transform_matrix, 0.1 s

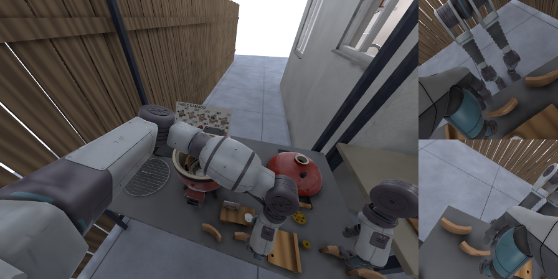R 447 -410 133, 31 -5 -95, -94 16 -31, 32, tips 21 32 153, 34 84 155, 9 84 154. L 389 -94 113, 32 1 -95, 95 0 32, 31, tips 21 -32 153, 34 -84 154, 9 -84 154. Base. Head 16 41. Camera 185 24 733, 72 21 -66, 28 -96 0
right matrix: -0.164 -0.937 0.309 0.447 -0.986 0.157 -0.046 -0.410 -0.005 -0.312 -0.950 0.133; gripper: 0.032; thumb: 0.021 0.032 0.153; index: 0.034 0.084 0.155; middle: 0.009 0.084 0.154
left matrix: -0.004 0.947 0.323 0.389 1.000 0.002 0.006 -0.094 0.005 0.323 -0.947 0.113; gripper: 0.031; thumb: 0.021 -0.032 0.153; index: 0.034 -0.084 0.154; middle: 0.009 -0.084 0.154
base: 0.000 0.000 0.000
head: 0.287 0.721

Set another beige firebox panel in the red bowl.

right matrix: -0.063 -0.944 0.323 0.448 -0.998 0.060 -0.021 -0.405 0.000 -0.323 -0.946 0.119; gripper: 0.031; thumb: 0.022 0.032 0.153
left matrix: -0.004 0.947 0.323 0.389 1.000 0.002 0.005 -0.094 0.004 0.323 -0.947 0.113; gripper: 0.032; thumb: 0.021 -0.031 0.153; index: 0.034 -0.083 0.155
head: 0.286 0.721
